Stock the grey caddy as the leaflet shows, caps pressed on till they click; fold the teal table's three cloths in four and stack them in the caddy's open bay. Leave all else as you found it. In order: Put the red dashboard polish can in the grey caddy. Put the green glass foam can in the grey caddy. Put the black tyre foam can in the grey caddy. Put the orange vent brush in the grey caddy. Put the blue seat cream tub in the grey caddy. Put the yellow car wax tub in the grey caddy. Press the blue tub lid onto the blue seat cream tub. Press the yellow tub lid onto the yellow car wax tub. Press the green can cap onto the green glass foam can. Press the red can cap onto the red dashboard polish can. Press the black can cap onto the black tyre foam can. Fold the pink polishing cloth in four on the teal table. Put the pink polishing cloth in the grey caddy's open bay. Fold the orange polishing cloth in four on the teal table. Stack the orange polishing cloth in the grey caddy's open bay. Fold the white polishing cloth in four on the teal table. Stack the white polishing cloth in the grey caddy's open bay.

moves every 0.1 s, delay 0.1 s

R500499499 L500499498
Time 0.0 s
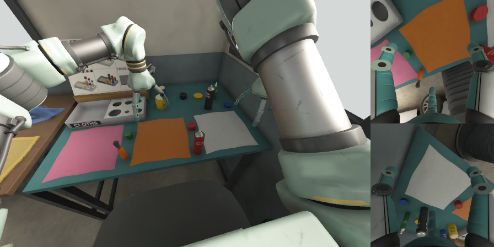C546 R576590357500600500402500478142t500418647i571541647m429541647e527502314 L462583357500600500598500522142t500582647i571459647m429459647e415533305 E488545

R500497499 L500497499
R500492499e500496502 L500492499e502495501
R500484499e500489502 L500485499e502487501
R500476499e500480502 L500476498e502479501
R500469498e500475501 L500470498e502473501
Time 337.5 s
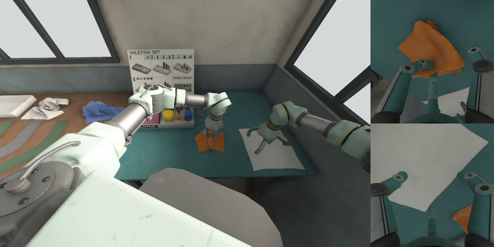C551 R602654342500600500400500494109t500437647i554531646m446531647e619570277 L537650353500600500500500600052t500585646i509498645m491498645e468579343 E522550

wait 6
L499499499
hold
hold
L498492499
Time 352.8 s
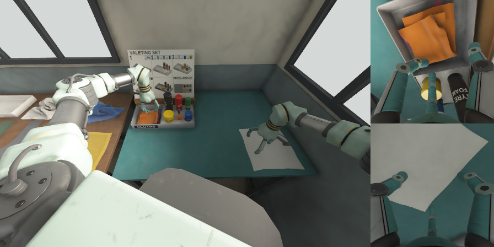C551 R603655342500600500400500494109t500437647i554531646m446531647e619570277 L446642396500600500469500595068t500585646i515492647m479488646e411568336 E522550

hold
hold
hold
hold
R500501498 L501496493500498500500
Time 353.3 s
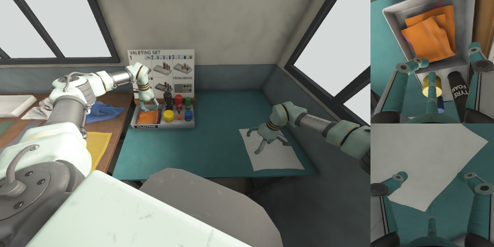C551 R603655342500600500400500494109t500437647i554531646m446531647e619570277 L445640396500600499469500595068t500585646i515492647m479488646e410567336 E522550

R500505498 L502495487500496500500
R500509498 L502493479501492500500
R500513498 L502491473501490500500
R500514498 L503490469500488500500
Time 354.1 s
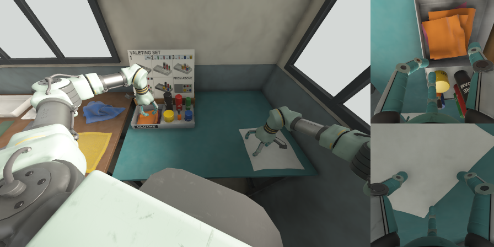C551 R603661342500600500400500494109t500437647i554531646m446531647e618574278 L446637383500600500453500588068t500585646i515492647m479488646e401565330 E522550

R500506499 L504490469499487500500
R500505498 L504491471500489500500
R500504498 L503492474500490500500
R500503498 L502493480500493500500
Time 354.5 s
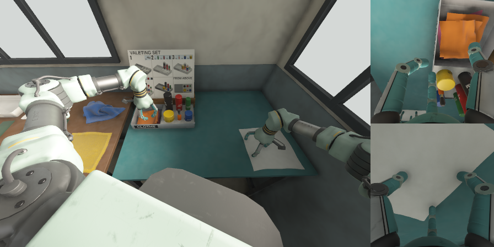C551 R603664342500600500400500494109t500437647i554531646m446531647e617576278 L448634373500600500440500580068t500585646i515492647m479488646e395565326 E522550

L502494485500494500500
Rm499500500
hold
hold
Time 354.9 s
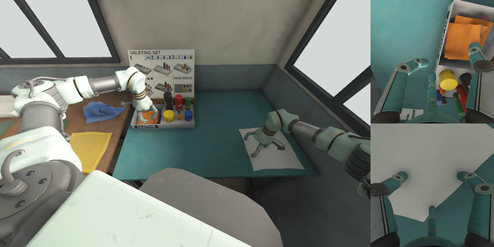C551 R603665342500600500400500494109t500437647i555531646m446531647e617577278 L448633369500600500435500576068t500585646i515492647m479488646e393564325 E522550

hold
R495501498 L502499496500498500500t500490501i515491501m484491501
R490500498 L503499493500496500500t500480501i524486500m483490501
R481500498m499501500 L505500489500493500500t500479500i521488499m486492500
R475500497 L506500487500492500500t500479499
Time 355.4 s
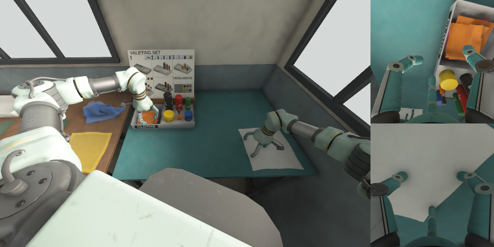C551 R601665342500600500400500494109t500437647i555531646m446531647e617577278 L449633367500600500433500574080t500570647i530483648m466480647e393565324 E522550

R471500497i500501501m499502500 L508501485500490500500t500482499
R470500497m499502499 L508501485500490500500t500485500
R470501498 L508501485500489500500t500498500i497502499m503502499
R470501498 L509501485500489500500t500494500i488507498m512507498
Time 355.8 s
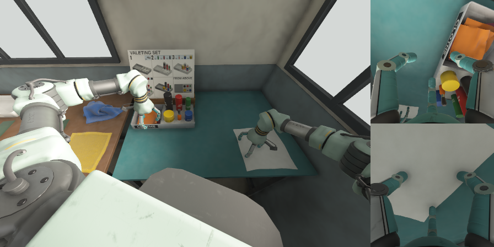C551 R592665342500600500400500494110t500437647i555531647m446532647e615577280 L451633363500600500425500566074t500548647i538478646m462478647e393565324 E522550

R470501497i499501500m499500500 L510501484500489500500t500498500i499500500m501501500
R470501497m500499501 L511502483500490500500t500490499i495503499m505503499
R470501497e487500512 L512502483500490500500t500498500i507496501m493496501
R469500497e486499513 L512502483500490500500
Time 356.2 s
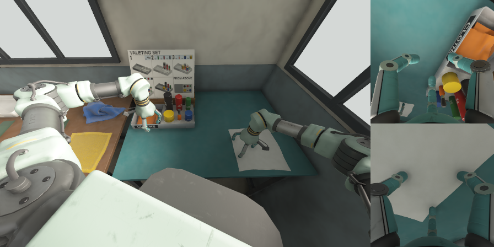C551 R583665341500600500400500494111t500437647i555531647m445532646e612577283 L454634358500600500418500557062t500542646i532482645m468482646e393567324 E522550

R470500497m501500500e486501512 L513503484500489500500
R470501497 L513503484500489500500
R470501498i499501500 L514503486500489500500
R470501497m501500500 L513502487500490500500
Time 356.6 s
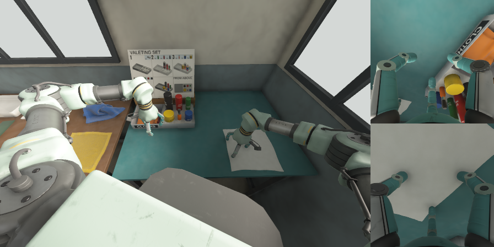C551 R573664341500600500400500494110t500437647i555532647m445531647e609576286 L458635354500600500411500546072t500544647i538478646m462478647e394568325 E522550

R470500497 L513503489500490500500
R470500497m501501500 L514503489500490500500
R469501497 L516504489500489500500
R469501497i500501500 L517504488500489500500e513505509
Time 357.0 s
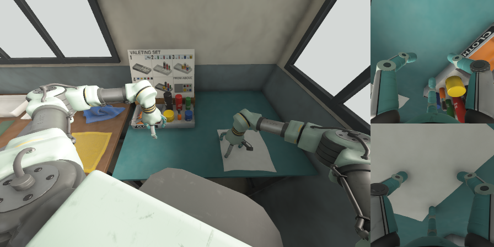C551 R564664341500600500400500494110t500437647i554532647m446531647e604577289 L462637350500600500407500536072t500544647i538478646m462478647e396570326 E522550

R470501497 L518505487500489500500
R470500497 L519505487500490500500
R470500497 L519505488500490500500
R470500497 L519505488500490500500
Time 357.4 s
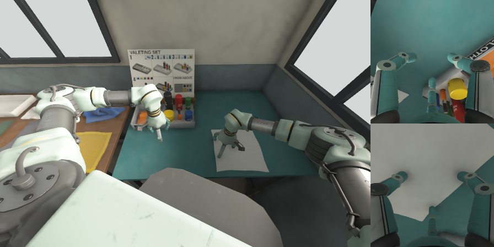C551 R554664340500600500400500494110t500437647i555532646m446531647e599578292 L468639347500600500403500524072t500544647i538478646m462478647e400572329 E522550

R470500497m500501500 L519505487500489500500
R470500497i499500500 L519506487500489500500
R470501497 L519505487500489500500
R470501498 L519505487500490500500
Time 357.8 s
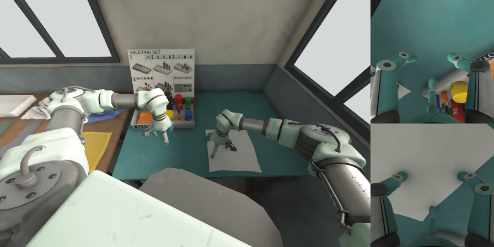C551 R544664340500600500400500494110t500437647i554532646m446532646e593579295 L474641343500600500401500512072t500544647i538478646m462478647e405575331 E522550

R473500498 L517505488500491500500
R476500498m499500500 L515504490500492500500
R482500498 L512503492500493500500
R486500498i500500501 L509501494500495500500
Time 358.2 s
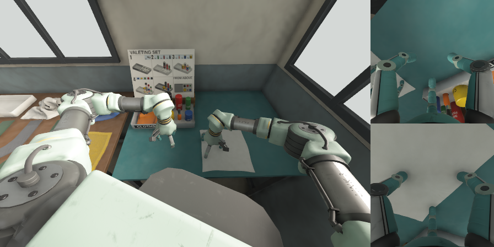C551 R536664340500600500400500494110t500437647i554532646m445531646e587580297 L479643340500600500400500502072t500544647i538478646m462478647e409579333 E522550

hold
L503499497
R499501498 L501499498
Rm500501501
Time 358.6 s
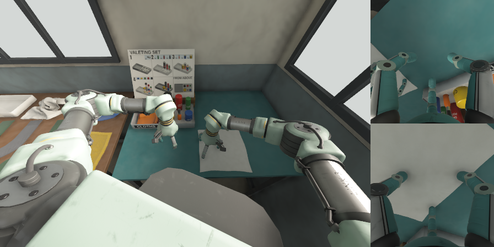C551 R533664340500600500400500494110t500437647i555531647m445531646e585580298 L481643339500600499400500499072t500544647i538478646m462478647e411580334 E522550

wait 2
R500497498i500501500m501500500 L506500499
R501492497 L511502499
R502486497 L519504499
R504481498 L523505499
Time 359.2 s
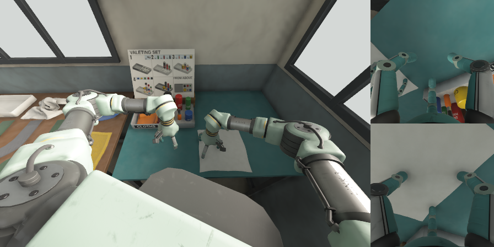C551 R533664339500600500400500494110t500437647i555532647m445532647e585580298 L482644339500600499400500499072t500544647i538478646m462478647e413581334 E522550

R504483498i500499500 L519503499
L511501498
hold
hold
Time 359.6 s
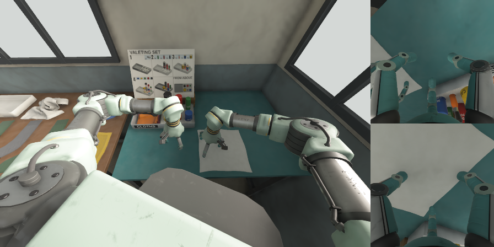C551 R534659339500600500400500494110t500437647i555531647m446532647e587577298 L488645339500600499400499499072t500544647i538478646m462478647e418583336 E522550

hold
hold
L501499499
hold
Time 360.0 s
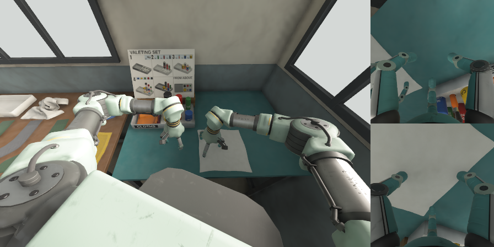C551 R534659339500600500400500494110t500437647i555531647m446532647e587576298 L488645338500600499400500499072t500544647i538478646m462478647e418583336 E522550

R503499498
hold
hold
R501499499
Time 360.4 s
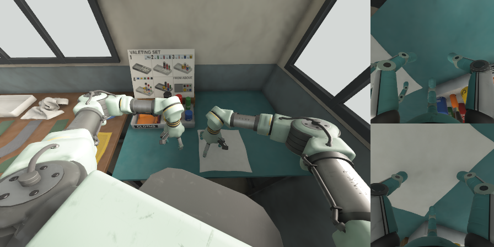C551 R534659339500600500400500494110t500437647i555531647m446532647e587576298 L488645339500600499400500499072t500544647i538478646m462478647e418583336 E522550

hold
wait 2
R510492498t500508500i494497500m506496500 L509501499
R521486498500501500500t500512500i491495500m509494500 L519503499501501500500
R533485498i490495500m509494500 L527506499
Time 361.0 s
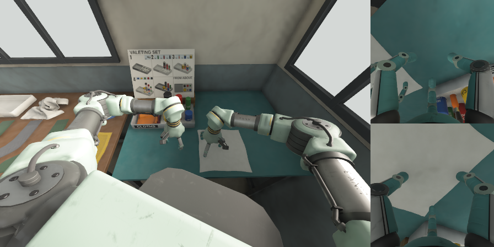C551 R536658339500600500400500494103t500441647i552530647m449530647e588576298 L489646339500600499400500499072t500544647i538478646m462478647e419583336 E522550

R539490498t500506500i490495500m510495500 L530507499
R542496497500501500500t500504500i491495500m509495500 L530507499
R543497498500502500500t500504500i496497500m504498500 L529507498500501500500
R543498498t500506500i497498500m503498500 L528507498
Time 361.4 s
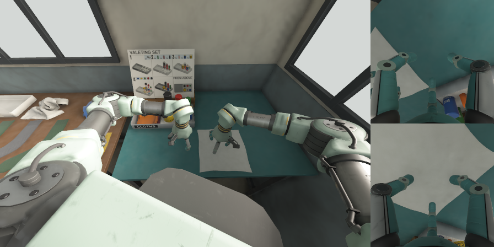C551 R547655339500600500400500495079t500450647i540524647m460523647e596573295 L498648339500600500400500500072t500544647i538478646m462478647e427586338 E522550

R543498498500502500500 L528507499
R543498498500502500500t500502499i496498499m504498499 L529507499
R543499498500502500500t500505499i491495498m509495498 L529506499
R543498498500502500500t500501500i500500499m500500499 L529507499
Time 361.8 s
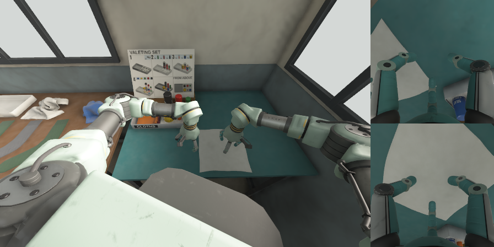C551 R561655339500600500400500498071t500455646i537522646m463521646e605572289 L507651339500600500400500500072t500544647i538478646m462478647e436588340 E522550

R543499498i502501500m497501500 L528508499500501500500
R542500498i504502501 L527510499
R541502498500501500500m498501501 L526512499
R537505498 L523512499
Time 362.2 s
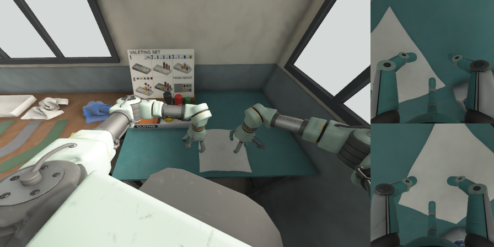C551 R575655339500600500400500499071t500456647i537522646m462521646e611571284 L516654339499600500400499501072t500544647i538478646m462478647e445591340 E522550

R532507499 L520511499
R524507499 L515508499
R517505499 L510506499
L505503500
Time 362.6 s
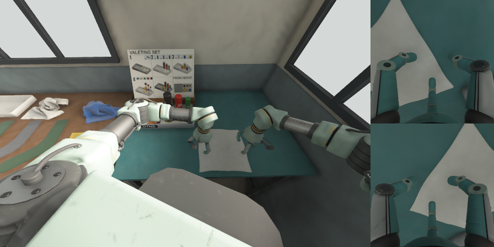C551 R585658339499600500400499500072t500456647i538522647m462522647e615572280 L523658339499600500400499501072t500544647i538478646m462478647e452593339 E522550

R504500499 L502501499
hold
hold
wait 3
R498498499 L498499500
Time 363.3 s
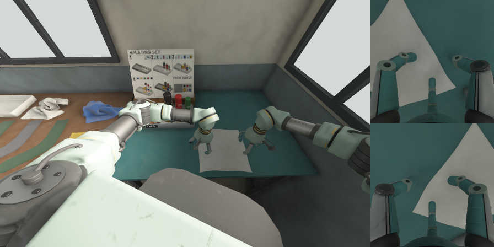C551 R587659339500600500400500500072t500456647i538522647m462522647e616573280 L524659339499600500400499501072t500544647i538478646m462478647e454594339 E522550

R497498499
hold
hold
hold
hold
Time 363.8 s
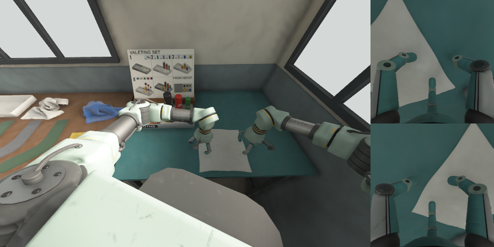C551 R587658339500600500400500500072t500456647i538522647m462522647e616573280 L524659339499600500400499501072t500544647i538478646m462478647e454594339 E522550

R499503500 L499502500
R499508500 L498506500
R499512500 L498510500
R499512500 L498511500
R500509499 L499509500
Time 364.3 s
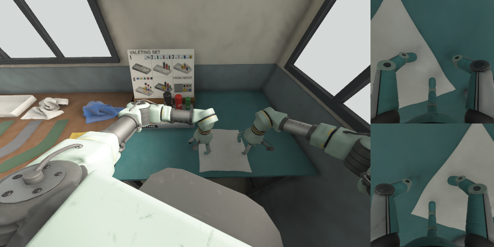C551 R586661339500600500400500500072t500456647i538522647m462522647e615574280 L523661340499600500400499501072t500544647i538478646m462478647e453595339 E522550

R500507499 L500507499
R500504499 L500505499
R499503499 L500504499
R499502499
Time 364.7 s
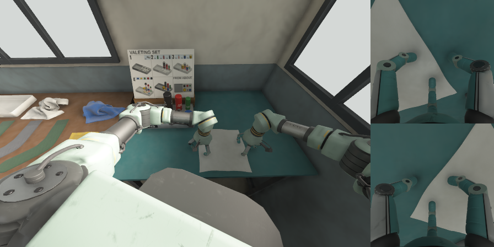C551 R587664339500600500400500500072t500456647i538522647m462522647e614576280 L523664340499600500400499501072t500544647i538478646m462478647e454597338 E522550

R499502499 L499502499
hold
hold
Ri500501500 Li491505500m509505500
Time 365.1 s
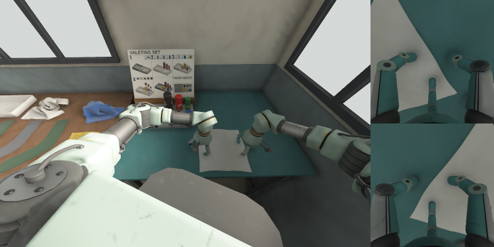C551 R587664340500600500400500500071t500456647i538521646m462521647e614577281 L524664340500600500400500501072t500544647i538478646m462478646e454597338 E522550

Rm500501500
hold
hold
hold
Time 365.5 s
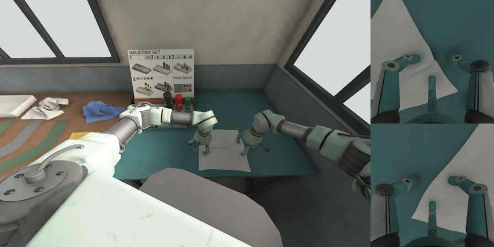C551 R587664340499600500400499500072t500456647i538522646m462523646e614577281 L524664340500600500400500501061t500544647i531482646m469482646e454597338 E522550

Lm501501500
hold
hold
Ri500500501m499499500
hold
hold
Ri491495500m509495500
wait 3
Ri498497500m502497500
